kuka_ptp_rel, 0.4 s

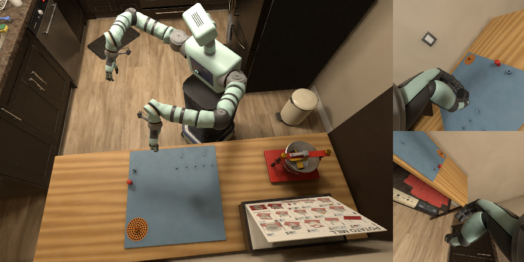R joints 94 90 -60 109 118 -87 43, 507 -295 286, 3 -14 -99, 91 42 -4, 40, tips 13 13 104, 17 66 105, 3 65 105. L joints 111 52 -81 85 114 -122 138, 599 179 255, 0 0 -100, -72 -69 0, 18, tips 13 -23 104, 18 -55 106, 3 -54 105. Torso joints 230. Base. Camera 705 595 1207, -29 -32 -90, -72 69 -1

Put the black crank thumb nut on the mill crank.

R: PTP_REL {A1 -0.01, A2 -0.04, A3 -0.01, A4 -0.06, A5 -0.01, A6 0.00, A7 -0.02}
R: GRIP(39.8)
L: PTP_REL {A1 3.70, A2 0.28, A3 -2.72, A4 -1.42, A5 5.64, A6 -3.80, A7 5.05}
L: GRIP(3.9)
